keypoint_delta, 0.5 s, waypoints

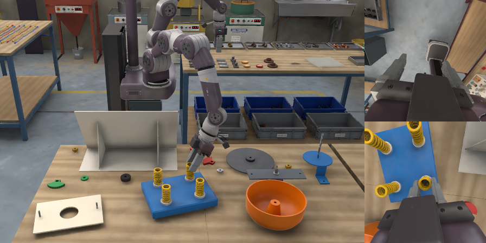R 49 811 1237, -41 90 -13, -31 -1 95, 31. L 212 582 2115, 0 100 0, 4 0 -100, 94. Base. Camera 914, 1 45 89, 100 -2 0

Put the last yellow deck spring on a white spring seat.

R501501500502500488495500511 L500500500501500499501500499 B500500500
